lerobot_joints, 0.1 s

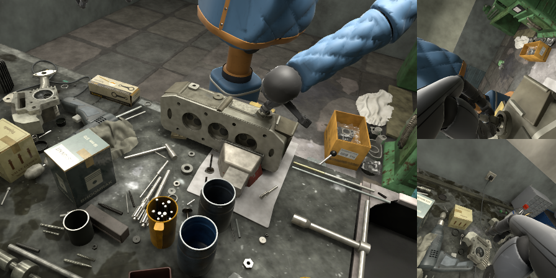R joints 105 0 -104 85 -113 75 -89, 524 79 366, 0 0 -100, 100 0 0, 96, tips 17 -13 122, 29 106 124, 6 107 125, -18 107 121. L joints 42 85 -75 97 -53 88 19, 221 423 185, 1 -45 -89, 88 43 -20, 0, tips 17 -36 123, 25 -60 125, 6 -45 64, -14 -42 57. Torso joints 505. Camera 712 892 647, -42 -61 -68, -87 49 9
{"right_j1.pos": 104.7, "right_j2.pos": 0.5, "right_j3.pos": -103.9, "right_j4.pos": 85.0, "right_j5.pos": -113.2, "right_j6.pos": 75.1, "right_j7.pos": -89.4, "right_grip.pos": 100, "right_thumb_x.pos": 16.8, "right_thumb_y.pos": -12.7, "right_thumb_z.pos": 121.9, "right_index_x.pos": 29.1, "right_index_y.pos": 105.9, "right_index_z.pos": 123.5, "right_middle_x.pos": 5.6, "right_middle_y.pos": 107.0, "right_middle_z.pos": 124.6, "right_ring_x.pos": -18.0, "right_ring_y.pos": 106.8, "right_ring_z.pos": 121.1, "left_j1.pos": 42.0, "left_j2.pos": 85.5, "left_j3.pos": -75.0, "left_j4.pos": 97.0, "left_j5.pos": -52.5, "left_j6.pos": 88.3, "left_j7.pos": 18.6, "left_grip.pos": 0, "left_thumb_x.pos": 16.7, "left_thumb_y.pos": -35.7, "left_thumb_z.pos": 122.6, "left_index_x.pos": 24.7, "left_index_y.pos": -60.2, "left_index_z.pos": 125.1, "left_middle_x.pos": 5.6, "left_middle_y.pos": -44.9, "left_middle_z.pos": 63.7, "left_ring_x.pos": -13.5, "left_ring_y.pos": -42.3, "left_ring_z.pos": 56.7, "t1.pos": 504.8}

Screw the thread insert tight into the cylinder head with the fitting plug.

{"right_j1.pos": 104.7, "right_j2.pos": 0.5, "right_j3.pos": -103.9, "right_j4.pos": 85.1, "right_j5.pos": -113.2, "right_j6.pos": 75.2, "right_j7.pos": -89.4, "right_grip.pos": 100, "right_thumb_x.pos": 16.8, "right_thumb_y.pos": -12.7, "right_thumb_z.pos": 121.9, "right_index_x.pos": 29.1, "right_index_y.pos": 105.9, "right_index_z.pos": 123.5, "right_middle_x.pos": 5.6, "right_middle_y.pos": 107.0, "right_middle_z.pos": 124.6, "right_ring_x.pos": -18.0, "right_ring_y.pos": 106.8, "right_ring_z.pos": 121.1, "left_j1.pos": 44.7, "left_j2.pos": 79.3, "left_j3.pos": -73.7, "left_j4.pos": 97.4, "left_j5.pos": -63.6, "left_j6.pos": 99.8, "left_j7.pos": 14.0, "left_grip.pos": 0, "left_thumb_x.pos": 21.9, "left_thumb_y.pos": -69.4, "left_thumb_z.pos": 105.5, "left_index_x.pos": 21.6, "left_index_y.pos": -23.6, "left_index_z.pos": 102.9, "left_middle_x.pos": 5.6, "left_middle_y.pos": -44.4, "left_middle_z.pos": 64.3, "left_ring_x.pos": -13.3, "left_ring_y.pos": -41.9, "left_ring_z.pos": 56.8, "t1.pos": 504.8}
